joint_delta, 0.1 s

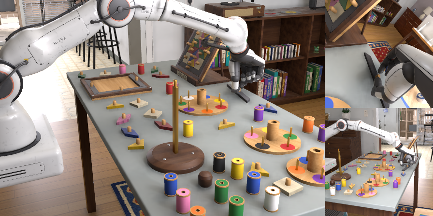R joints -1 57 52 20 46 -63, 891 107 772, 4 3 -100, 84 53 5, 5, tips 25 48 154, 25 86 156, 9 62 105, -14 57 94, -30 56 84. Torso joints 382. Base. Camera 75 -1003 1246, 38 85 -37, 91 -41 -1

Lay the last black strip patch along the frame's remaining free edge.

R500501503505495497496t500502500i500495500m500500500r500500500l500500500 B500500500
